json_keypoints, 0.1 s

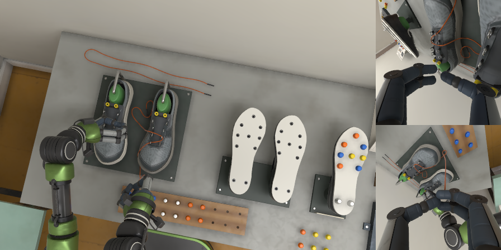R 446 92 287, 39 31 -87, -84 50 -20, 0, tips 0 -5 128, 12 5 131, -12 4 130. L 613 177 165, 35 -78 -52, 47 63 -62, 6, tips 0 12 129, 12 -11 131, -12 -11 131. Base. Camera 489 -66 1452, 13 4 -99, 19 -98 -1
{"right": {"points": [399.3, 55.1, 390.8, 454.4, 87.5, 288.8, 437.5, 97.4, 284.8], "thumb": [0.0, -4.8, 127.8], "index": [11.5, 4.8, 130.6], "middle": [-11.5, 4.3, 129.6]}, "left": {"points": [571.9, 270.8, 227.9, 619.5, 185.4, 157.1, 607.3, 169.2, 173.3], "thumb": [0.0, 12.4, 129.3], "index": [11.5, -10.6, 130.9], "middle": [-11.5, -10.7, 130.8]}, "base": [0.0, 0.0, 0.000]}

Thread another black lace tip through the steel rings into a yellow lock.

{"right": {"points": [380.8, 67.1, 447.6, 446.3, 102.8, 353.1, 429.9, 112.7, 347.6], "thumb": [0.0, -2.6, 127.0], "index": [11.5, 2.1, 128.9], "middle": [-11.5, 2.7, 128.7]}, "left": {"points": [571.6, 270.6, 228.0, 619.3, 185.1, 157.4, 607.1, 169.0, 173.4], "thumb": [0.0, 12.1, 130.2], "index": [11.5, -10.4, 130.9], "middle": [-11.5, -10.6, 130.9]}, "base": [-0.1, 0.0, 0.000]}
